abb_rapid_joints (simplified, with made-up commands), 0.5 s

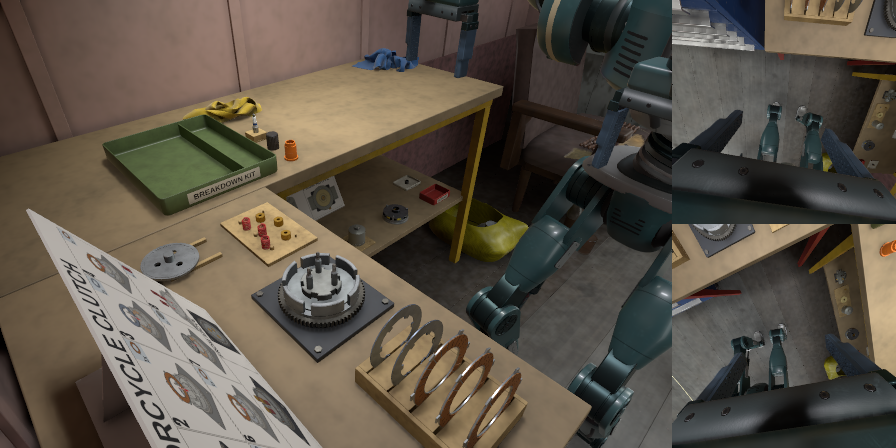R joints -21 135 34 113 -49 79 -139, 380 -254 303, 0 0 -100, 0 -100 0, 110. L joints 110 39 -91 111 -72 95 -107, 395 130 261, 0 0 -100, 0 -100 0, 110. Torso joints 394. Base. Camera 938 303 515, -43 -69 -58, -84 54 -1
T_ROB_R: MoveAbsJ [-21.2,135.3,34.4,113.1,-49.5,78.8,-138.9], v10, fine, tool0;
T_ROB_R: g_MoveTo 110.0;
T_ROB_L: MoveAbsJ [109.7,38.7,-90.8,110.7,-71.6,95.3,-107.2], v10, fine, tool0;
T_ROB_L: g_MoveTo 110.0;
Set_torso [394.2];
Set_base [0.0,0.0,0.0];

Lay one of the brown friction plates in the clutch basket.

T_ROB_R: MoveAbsJ [-21.3,135.3,34.4,113.0,-49.5,78.8,-138.9], v150, fine, tool0;
T_ROB_L: MoveAbsJ [109.6,38.7,-90.8,110.6,-71.6,95.3,-107.2], v150, fine, tool0;
Set_base [50.8,-50.9,2.2];
